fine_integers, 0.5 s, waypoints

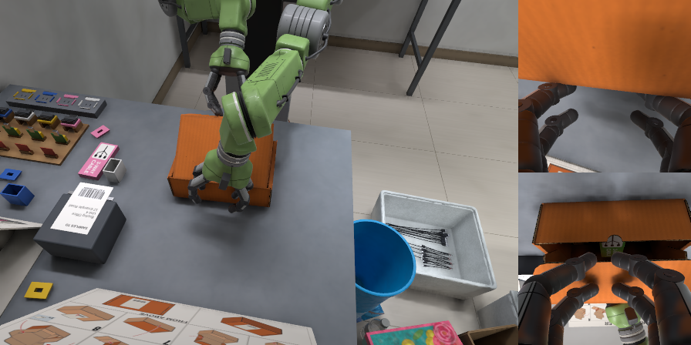R 420 -13 131, 73 3 -69, -4 100 0, 14, tips 18 -15 147, 18 15 147, -18 15 146, -18 -15 146. L 618 9 61, 1 -26 -97, -2 97 -26, 59, tips 18 38 146, 18 -38 147, -18 -38 147, -18 38 146. Base. Camera 982 140 634, -61 -7 -79, -15 99 3
42039,-1327,13131,-437,23284,161,1428,1846,-1532,14715,1842,1496,14708,-1842,1530,14614,-1842,-1468,14627,61789,931,6091,-373,31031,-4098,5949,1842,3792,14601,1842,-3757,14674,-1842,-3803,14676,-1842,3804,14637,0,0,0

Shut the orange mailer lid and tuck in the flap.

44021,-1217,11697,-391,23521,231,1447,1786,-1563,14728,1842,1493,14640,-1842,1544,14616,-1842,-1570,14645,61501,866,6003,-387,31088,-4098,6040,1848,3773,14692,1842,-3764,14665,-1842,-3834,14678,-1842,3834,14640,0,-5,0
